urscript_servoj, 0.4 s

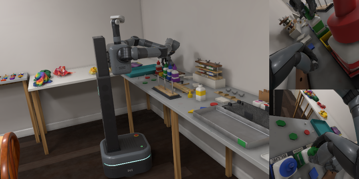R joints 84 18 -64 68 115 -82 -68, 520 140 129, 1 0 -100, -67 75 -1, 29, tips 17 24 123, 26 70 125, 6 69 125, -13 40 64. L joints 78 69 -93 78 141 -55 -79, 600 282 19, 1 0 -100, -14 99 0, 4, tips 17 -36 123, 24 -57 124, 6 -57 124, -14 -42 57. Torso joints 586. Base. Camera -246 -2224 669, 17 94 -29, 97 -21 -10
servoj([1.4661, 0.3177, -1.1085, 1.1916, 2.0092, -1.4255, -1.1855]) # right
rq_move(178) # right
set_thumb([0.017, 0.024, 0.123]) # right
set_index([0.026, 0.070, 0.125]) # right
set_middle([0.006, 0.069, 0.125]) # right
set_ring([-0.013, 0.040, 0.064]) # right
servoj([1.3612, 1.2043, -1.6219, 1.3595, 2.4535, -0.9674, -1.3797]) # left
rq_move(243) # left
set_thumb([0.017, -0.036, 0.123]) # left
set_index([0.024, -0.057, 0.124]) # left
set_middle([0.006, -0.057, 0.124]) # left
set_ring([-0.014, -0.042, 0.057]) # left
set_torso([0.586])
set_base([0.000, 0.000, 0.0000])

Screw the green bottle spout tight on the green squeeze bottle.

servoj([1.5094, 0.6168, -1.3433, 1.6992, 1.7117, -0.8538, -0.2120]) # right
rq_move(218) # right
set_thumb([0.019, 0.039, 0.119]) # right
set_index([0.025, 0.062, 0.123]) # right
set_middle([0.006, 0.059, 0.122]) # right
set_ring([-0.013, 0.040, 0.061]) # right
servoj([1.3586, 1.2027, -1.6210, 1.3552, 2.4552, -0.9686, -1.3834]) # left
rq_move(255) # left
set_thumb([0.017, -0.045, 0.120]) # left
set_index([0.024, -0.052, 0.123]) # left
set_middle([0.006, -0.051, 0.122]) # left
set_ring([-0.013, -0.042, 0.057]) # left
set_base([0.000, 0.000, -0.0005])
